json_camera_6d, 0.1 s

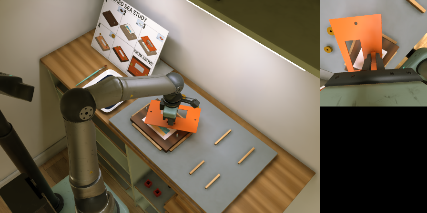R 45 56 1342, 0 61 79, -23 77 -59, 13. Base. Camera 1203, 0 -61 -79
{"arm": {"position": [0.045, 0.056, 1.342], "rotation": [0.974, 0.177, -0.139, -0.225, 0.774, -0.591], "gripper": 0.013}, "base": [0.000, 0.000, 0.000]}

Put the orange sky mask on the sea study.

{"arm": {"position": [-0.001, 0.051, 1.348], "rotation": [0.793, 0.482, -0.373, -0.609, 0.631, -0.481], "gripper": 0.000}, "base": [0.000, 0.000, 0.000]}
